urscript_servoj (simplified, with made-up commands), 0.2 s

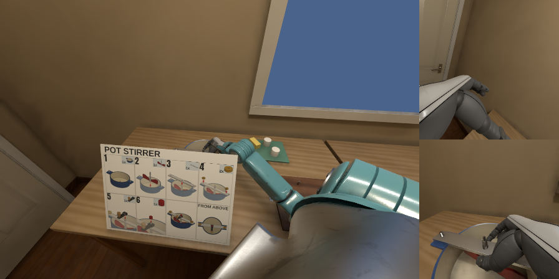R joints -1 26 9 117 22 -57 67, 498 -343 72, 51 49 -71, 69 -72 0, 22, tips 15 22 124, 15 73 125, 7 44 65. L joints 80 37 -20 103 71 -83 80, 531 160 523, 18 -88 -45, -98 -18 -3, 96, tips 15 12 123, 21 -106 124, 4 -106 125. Torso joints 357. Base. Head -40 40. Camera 116 -55 553, 58 -49 -64, -64 -76 0
right: servoj([-0.0185, 0.4504, 0.1654, 2.0501, 0.3763, -0.9980, 1.1641])
right: rq_move(197)
right: set_thumb([0.015, 0.022, 0.124])
right: set_index([0.015, 0.073, 0.125])
right: set_middle([0.007, 0.044, 0.065])
left: servoj([1.3982, 0.6457, -0.3467, 1.7960, 1.2478, -1.4450, 1.3986])
left: rq_move(0)
left: set_thumb([0.015, 0.012, 0.123])
left: set_index([0.021, -0.106, 0.124])
left: set_middle([0.004, -0.106, 0.125])
set_torso([0.357])
set_base([0.000, 0.000, 0.0000])
set_head([-0.7000, 0.7000])

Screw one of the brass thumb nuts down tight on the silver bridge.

right: servoj([-0.0154, 0.4529, 0.1674, 2.0571, 0.3784, -1.0077, 1.1663])
right: rq_move(193)
right: set_thumb([0.015, 0.019, 0.124])
right: set_index([0.015, 0.074, 0.125])
right: set_middle([0.007, 0.044, 0.071])
